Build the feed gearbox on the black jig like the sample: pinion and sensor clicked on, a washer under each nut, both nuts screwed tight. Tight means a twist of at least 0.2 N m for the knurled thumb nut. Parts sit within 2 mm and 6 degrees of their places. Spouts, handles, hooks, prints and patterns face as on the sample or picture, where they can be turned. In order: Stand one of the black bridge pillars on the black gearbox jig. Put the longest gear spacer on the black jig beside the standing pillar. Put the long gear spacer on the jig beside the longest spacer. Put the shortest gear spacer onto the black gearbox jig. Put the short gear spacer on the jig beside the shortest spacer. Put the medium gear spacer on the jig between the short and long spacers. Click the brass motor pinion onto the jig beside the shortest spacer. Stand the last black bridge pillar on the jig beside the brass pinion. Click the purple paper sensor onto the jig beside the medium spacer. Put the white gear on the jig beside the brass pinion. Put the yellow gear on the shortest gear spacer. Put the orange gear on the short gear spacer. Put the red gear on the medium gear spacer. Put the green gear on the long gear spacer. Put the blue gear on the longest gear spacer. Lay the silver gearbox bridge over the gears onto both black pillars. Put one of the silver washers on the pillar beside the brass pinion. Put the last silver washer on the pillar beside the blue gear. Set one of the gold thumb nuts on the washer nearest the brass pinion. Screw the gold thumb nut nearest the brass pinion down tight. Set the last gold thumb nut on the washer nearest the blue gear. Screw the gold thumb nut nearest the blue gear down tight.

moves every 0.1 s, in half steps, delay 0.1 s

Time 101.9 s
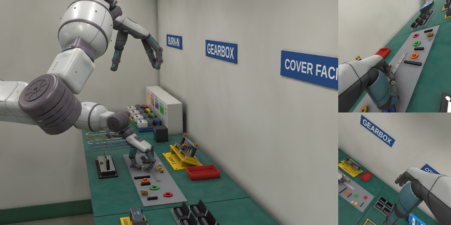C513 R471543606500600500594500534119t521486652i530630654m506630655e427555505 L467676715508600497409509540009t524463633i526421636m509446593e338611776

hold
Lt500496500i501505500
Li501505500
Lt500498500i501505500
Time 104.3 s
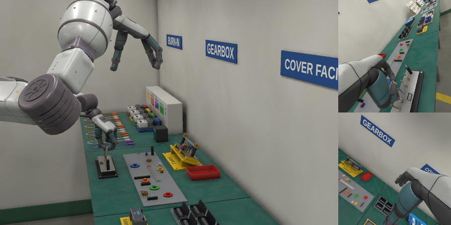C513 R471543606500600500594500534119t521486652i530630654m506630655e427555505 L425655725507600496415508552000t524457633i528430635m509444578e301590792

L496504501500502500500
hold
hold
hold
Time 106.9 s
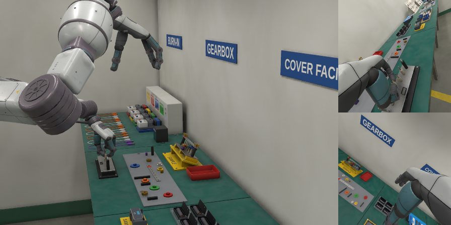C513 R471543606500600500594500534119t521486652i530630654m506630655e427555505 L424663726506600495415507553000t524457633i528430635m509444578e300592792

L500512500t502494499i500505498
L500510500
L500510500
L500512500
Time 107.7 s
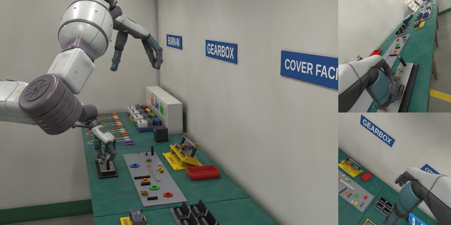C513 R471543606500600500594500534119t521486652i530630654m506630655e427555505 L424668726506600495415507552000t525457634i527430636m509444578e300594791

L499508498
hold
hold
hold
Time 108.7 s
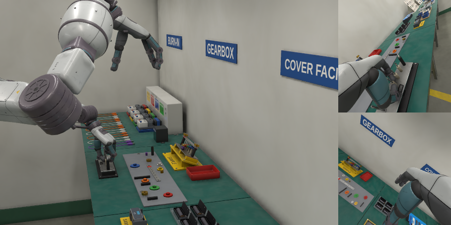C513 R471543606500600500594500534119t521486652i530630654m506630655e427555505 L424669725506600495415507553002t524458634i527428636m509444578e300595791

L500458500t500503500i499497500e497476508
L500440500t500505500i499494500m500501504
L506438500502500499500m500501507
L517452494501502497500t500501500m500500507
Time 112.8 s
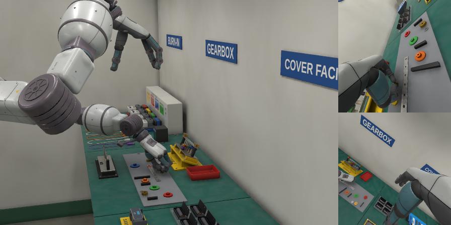C513 R471543606500600500594500534119t521486652i530630654m506630655e427555505 L490675706531593520428509569000t524457634i527432636m509446593e356613765

hold
L500496500t500496499i500504499m500500496
L500488500m500500496
L493478505t501495498i501505498m500500496
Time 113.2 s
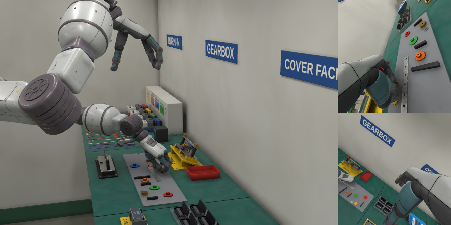C513 R471543606500600500594500534119t521486652i530630654m506630655e427555505 L490674706531593520428509569000t524457633i527432636m509445588e356613765

L483470511500496500500t501494497i501506497m500500496
L467466519500492500500
L451466529500488500500t501493497m500500496
L436466540500484500500
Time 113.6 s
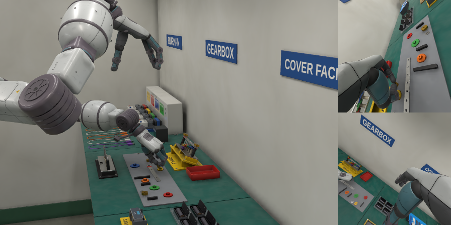C513 R471543606500600500594500534119t521486652i530630654m506630655e426555505 L485668709530593521425509566000t524457634i527432636m509445583e353611768

L424466546501482502500
L416468549501480502500m500499498e425482546
L415472552500476500500e420480543
L413474553500476500500
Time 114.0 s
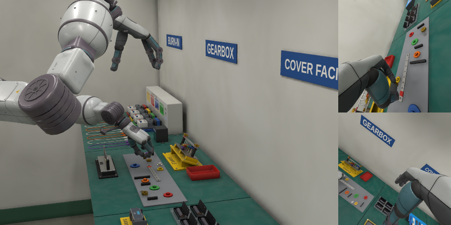C513 R471543606500600500594500534119t521486652i530630654m506630655e427555505 L468660719527593525417509555000t524457634i527432636m509445580e338609777

L411476553501476502500
L411480553501476502500
L411480553501474502500
L411482553501476502500
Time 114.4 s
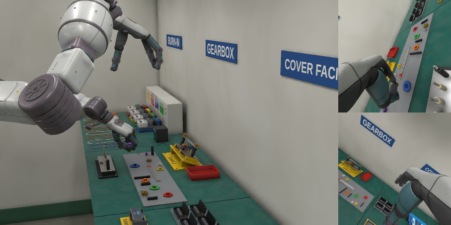C513 R471543606500600500594500534119t521486652i530630654m506630655e427555505 L448655730522593530408509539000t524457634i527432636m509444579e319604785

L412484555501476502500
L414490554501478502500e418452525
L417494551501480502500
L428504542501484502500
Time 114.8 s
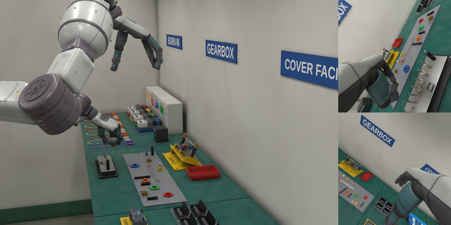C513 R471543606500600500594500534119t521486652i530630654m506630655e427555505 L429652742516593533403509523000t524457634i527432636m509444579e301596791

L448516531500488500500
L469532518
L488546509501498502500
L499548503
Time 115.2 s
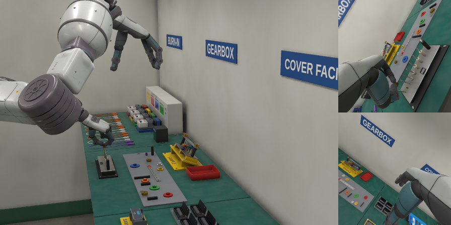C513 R471543606500600500594500534119t521486652i530630654m506630655e427555505 L419657747514593534402509516000t524457634i527432636m509444579e289590792

L502538499
L500526500
L500512500
L500504500
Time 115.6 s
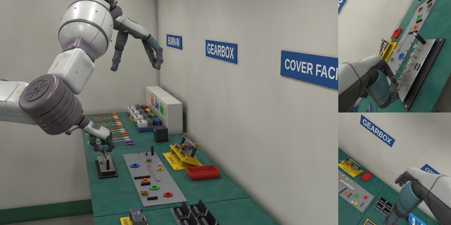C513 R471543606500600500594500534119t521486652i530630654m506630655e427555505 L419664747513593534402508516000t524457634i527432636m509444579e289593791

hold
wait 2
L501500497
L501502497497500499500
L501504497
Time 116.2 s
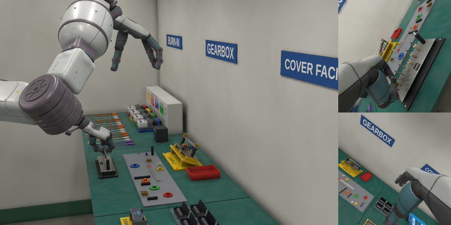C513 R471543606500600500594500534119t521486652i530630654m506630655e427555505 L419664747513593534402508516000t524457634i527432636m509444579e289594791

L500504500
L500506500
hold
L499504498
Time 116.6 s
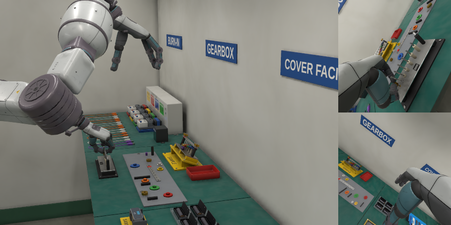C513 R471543606500600500594500534119t521486652i530630654m506630655e427555505 L419665747514593533402509516000t524457634i527432636m509444579e289594791

L500504500
L500506500
L500506500
L500506500
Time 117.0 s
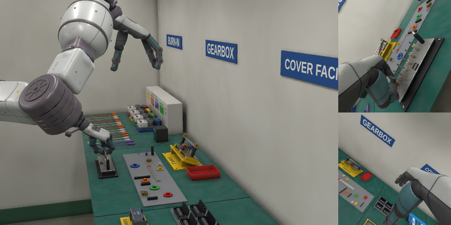C513 R471543606500600500594500534119t521486652i530630654m506630655e427555505 L419666747514593533402509516000t524457634i527432636m509444579e289595791

L500506500
L500506500
L500506500t502493497m500500499
L500504500
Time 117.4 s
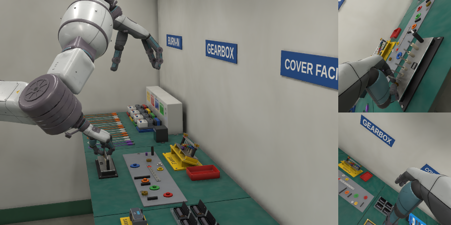C513 R471543606500600500594500534119t521486652i530630654m506630655e427555505 L419668747514593533402509516000t524456634i527432636m509444579e289595791

hold
hold
Lt503487494i502511494m500500502
Lt504479489i504518489m500500503
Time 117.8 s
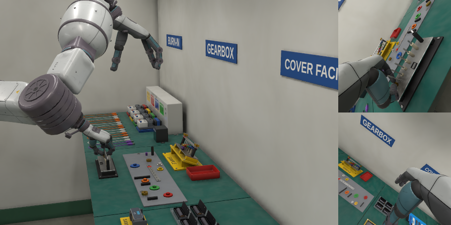C513 R471543606500600500594500534119t521486652i530630654m506630655e427555505 L419668747514593533402509516000t524456634i527432636m509444578e289595791

L500504500t505475485i505522484m500500501
L500508500i505523484
L500512500t505474485
L500514500m500500499
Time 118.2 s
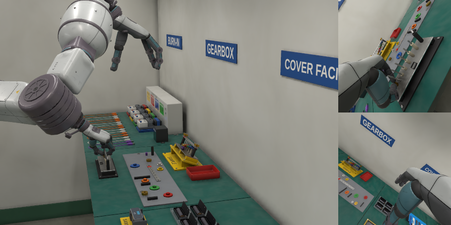C513 R471543606500600500594500534119t521486652i530630654m506630655e427555505 L419668747514593533402509516000t524456634i527432636m509444580e289595791

L500518500
L500522500
L500524500
L500528500
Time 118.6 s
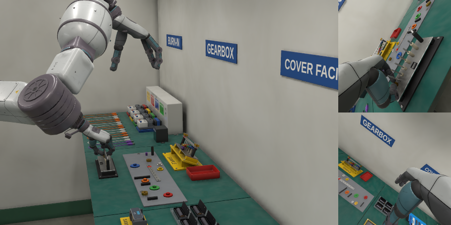C513 R471543606500600500594500534119t521486652i530630654m506630655e427555505 L419668747514593533402510516000t523456633i527432636m509444579e289595791

L500530500
L502532499
L502536499
L500540500
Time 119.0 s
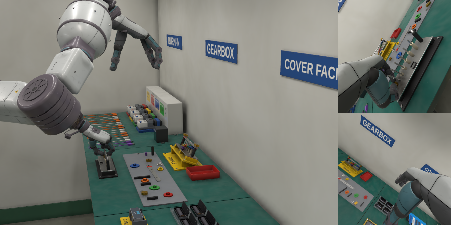C513 R470543606500600500594500534119t521486652i530630654m506630655e427555505 L419668747515593533402510516000t523456633i527432636m509444579e289596791

L500542500t505475486i505524484
R508504503 L505504502500500500500
L503504501501500502500
hold
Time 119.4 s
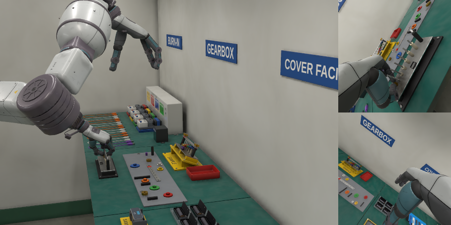C513 R471544605500600500594500534119t521486652i530630654m506630655e427555505 L419668747515593533402510516000t523456633i527432636m509444579e289596791

hold
R500500500
hold
L502506499
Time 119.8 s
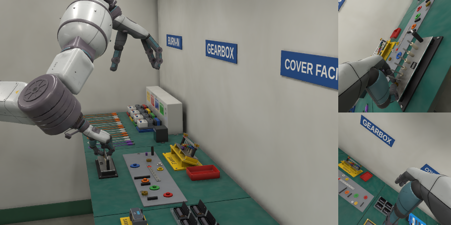C513 R471543606500600500594500534119t521486652i530630654m506630655e427555505 L419668747514593533402509516000t523456634i528432637m509444579e289596791

L501502497501500502500
L501498497
hold
hold
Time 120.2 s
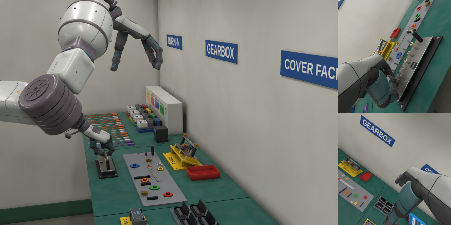C513 R471543606500600500594500534119t521486652i530630654m506630655e427555505 L419668747514593534402509516000t523456634i528432637m509444579e289596791

L502498499
L502496499
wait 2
Lt502486493i502513492
L500494500t500499500i500501500
